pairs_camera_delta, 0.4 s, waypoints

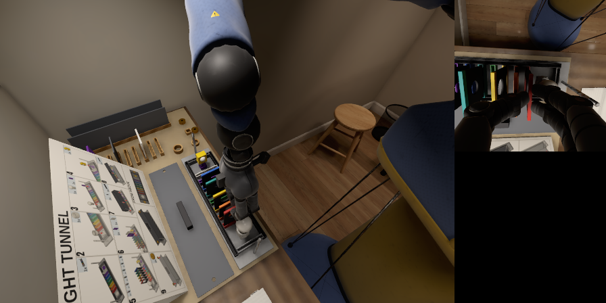R 26 141 560, 3 69 73, 48 63 -61, 0, tips 0 -12 176, 15 10 178, -15 11 177. Base. Camera 663, 1 -62 -78

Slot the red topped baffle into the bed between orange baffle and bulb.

position x=+0 y=+6 z=+7 grip=-1 thumb thumb_x=+0 thumb_y=+18 thumb_z=-9 index index_x=+0 index_y=-14 index_z=-6 middle middle_x=+0 middle_y=-13 middle_z=-6
